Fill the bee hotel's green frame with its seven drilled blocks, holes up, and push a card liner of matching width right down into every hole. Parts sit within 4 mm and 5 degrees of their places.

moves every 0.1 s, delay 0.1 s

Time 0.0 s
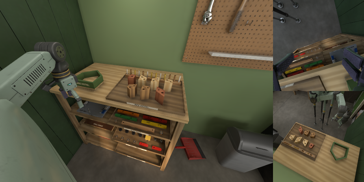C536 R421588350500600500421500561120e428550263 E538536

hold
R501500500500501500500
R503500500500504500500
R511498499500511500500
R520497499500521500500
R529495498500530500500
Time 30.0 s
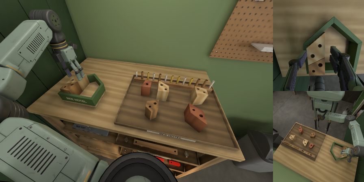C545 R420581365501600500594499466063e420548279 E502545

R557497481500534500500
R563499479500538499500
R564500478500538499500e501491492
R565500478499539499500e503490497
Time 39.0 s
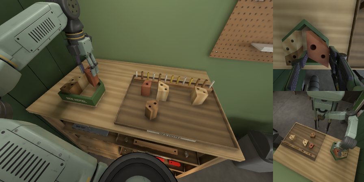C545 R442572360499600501597501477055e422541275 E502545

R500522499
R500522500
R500522500
R501521500
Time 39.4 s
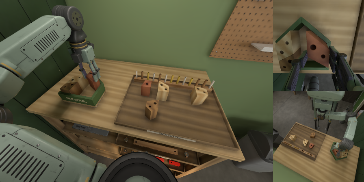C545 R441582359499600501597501477055e420545274 E502545

R502517500
R503513500
R502507500
R501504500
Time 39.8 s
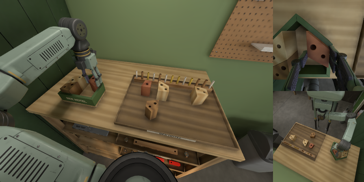C545 R442588360499600501597501478055e419547274 E502545

hold
hold
R501500499500500500510
R501500499500500500508
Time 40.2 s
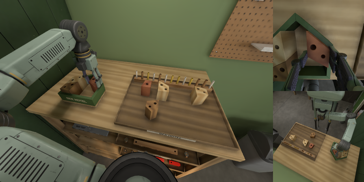C545 R442589360499600501597501478055e419548274 E502545

R501500500
hold
R500499500
R500496500
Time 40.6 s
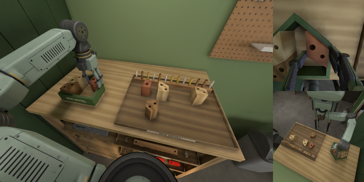C545 R442589360499600501597501478063e419548274 E502545

R501490500
R506481499
R515475499
R532480498
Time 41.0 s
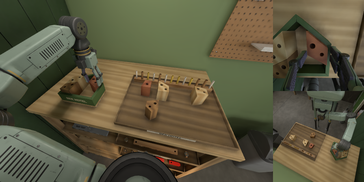C545 R444584359499600501597501478063e421544275 E502545

R548489496499500500513
R561497494
R565498494500500499500
R568499494
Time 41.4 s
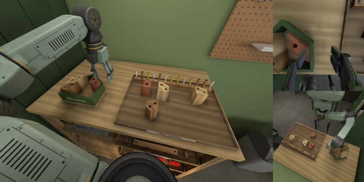C545 R464579357499600500597501478074e425539280 E502545

R568500494e515497529
R568500494499500499500e517503535
R569500494e522500537
R568500494e525502539
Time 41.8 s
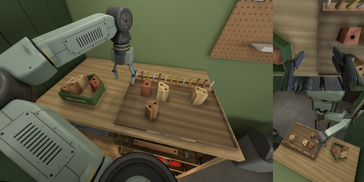C545 R492579355500600500597500478076e433538293 E502545

R568500493e529502540
R567502494e533500538
R564505495e535507540
R554511495e531511535
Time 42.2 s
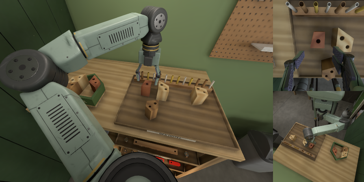C545 R520580352499600500597500478076e446538309 E502545

R543515496
R527512498500500499500
R514505499
hold
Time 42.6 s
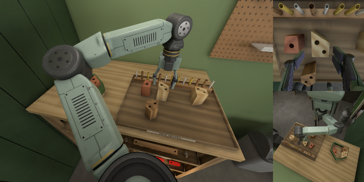C545 R536584351500600500597500478076e454540317 E502545

R501500500
hold
hold
R499503499
R498507499
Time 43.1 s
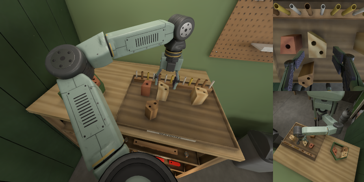C545 R536584351501600500597499478076e454541317 E502545

R499512499
R500515500
R500515500
R500512500
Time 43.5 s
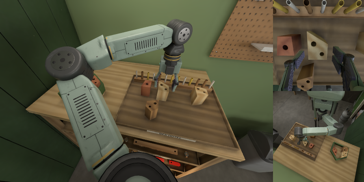C545 R536590350501600500597499478076e453543317 E502545

R500507500
R500503500500500500472
hold
hold
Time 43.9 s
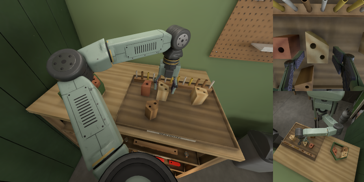C545 R536592350501600500597499478072e452544317 E502545

hold
hold
hold
hold
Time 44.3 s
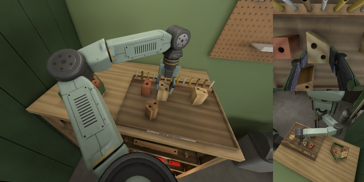C545 R536592350500600500597500478055e453544317 E502545

R500500500500500500491
hold
R500498500
R500494500
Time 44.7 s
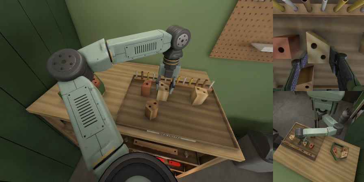C545 R536592350500600500597500478055e453543317 E502545

R500484500
R499473500
R494463500
R486458499
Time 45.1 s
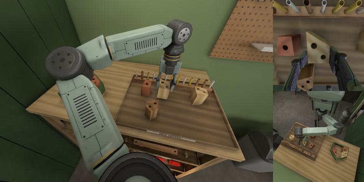C545 R536584350501600500597499477055e453539316 E502545

R471458499
R458464498
R446475497
R438486496e464511472
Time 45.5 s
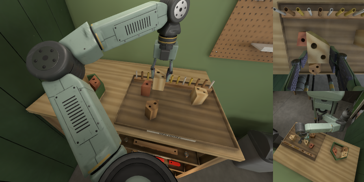C545 R523568350501600500597499477055e445536306 E502545

R436495496
R437500497
R436501496e469506461
R437501496e473501458
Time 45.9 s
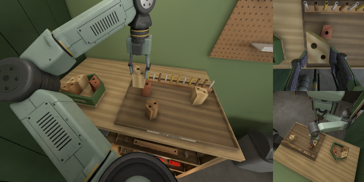C545 R496566348501600500597499478055e431542293 E502545

R437500496e478500459
R436501496e481499458
R435501496e484501462
R437500496e490496464
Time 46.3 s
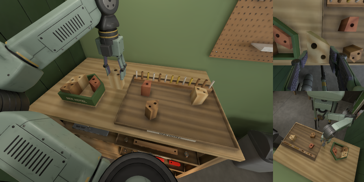C545 R470567346501600500597499478055e422542277 E502545

R438500496e492498468
R442501496e493502476
R452503497
R464507498e496502487
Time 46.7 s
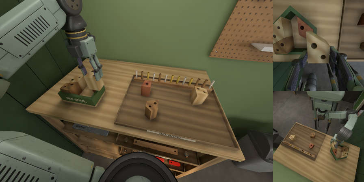C545 R446567345501600500597499478055e419543266 E502545

R478506500e500495489
R489502500e503491492
Re502494496
hold
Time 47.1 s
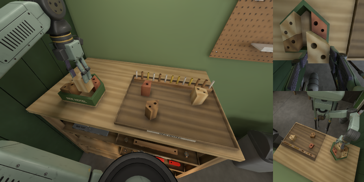C545 R437569345500600500597500478055e419541263 E502545

hold
hold
R499500499
R499501499
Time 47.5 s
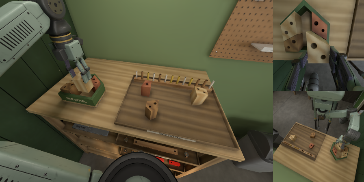C545 R437569345500600500597500478055e419541263 E502545

R499503499
R500505500
R500508500
R501512500
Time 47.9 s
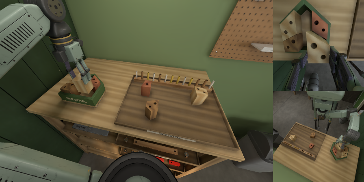C545 R437571344500600500597500478055e419542262 E502545

R501516500
R500519500
R500521500
R500521500
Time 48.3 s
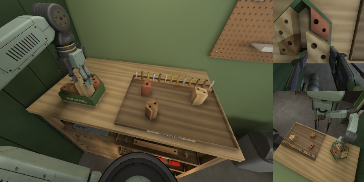C545 R437579344500600500597500478055e417546261 E502545

R500521500
R501519500
R503516499
R504513498
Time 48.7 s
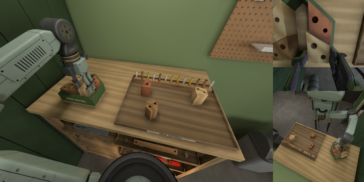C545 R438587344500600499597500478055e415550260 E502545

R503507498
R502503499
hold
R501501500500501499500
hold
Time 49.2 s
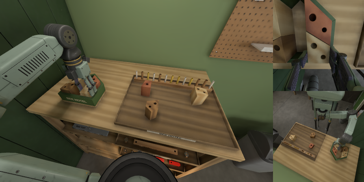C545 R438589344500600500597500478055e415551260 E502545

hold
R501501500500500500510
R501501500500500500508
hold
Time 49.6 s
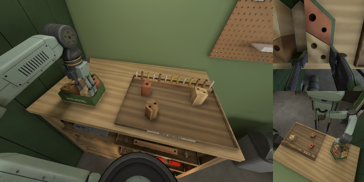C545 R438589344500600500597500477057e415551260 E502545

hold
R500499499
R500496500
R501490500
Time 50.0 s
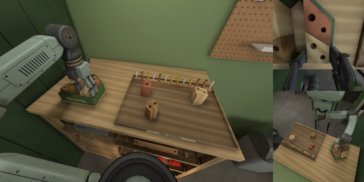C545 R439589344500600500597500477063e415550259 E502545

R505481501500497500500
R512475503500492500500
R528480506500483500500
R545489510500474500513
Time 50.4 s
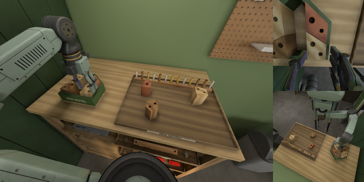C545 R442581345500600500599500485063e418544262 E502545

R557497512499468500500e511488528
R564499514499463500500e514487533
R567500515500461499500e516491538
R568499514500460500500e518495542
